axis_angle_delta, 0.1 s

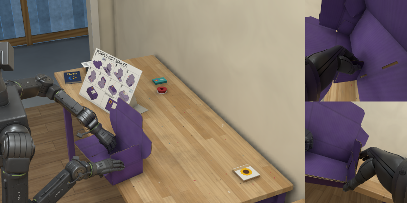R 447 -102 866, 48 34 -81, 87 -11 48, 81, tips 12 -13 102, 17 89 104, 4 91 104, -10 92 101, -23 87 86. L 512 120 808, 30 16 -94, -46 89 0, 0, tips 12 -35 104, 17 -46 106, 3 -44 105, -10 -42 101, -23 -40 91. Base. Camera -15 -1617 2118, 35 79 -50, 92 -40 0

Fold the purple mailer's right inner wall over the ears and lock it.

right position: 0.0 0.0 -0.1; rotation: 0.03 0.33 0.94 0.2; gripper: 8.0; thumb: 0.0 0.0 0.0; index: 0.2 0.4 -0.3; middle: 0.0 0.0 0.1; ring: 0.0 0.0 0.0; little: -0.1 0.3 -0.2
left position: -0.2 -0.1 -1.4; rotation: 0.36 0.57 -0.74 0.1; thumb: 0.5 -3.5 -2.3; index: -0.2 2.3 -1.2; middle: 0.1 1.0 -0.5; ring: 0.0 0.1 -0.1; little: 0.0 0.0 0.0
base: 0.0 0.0 0.0
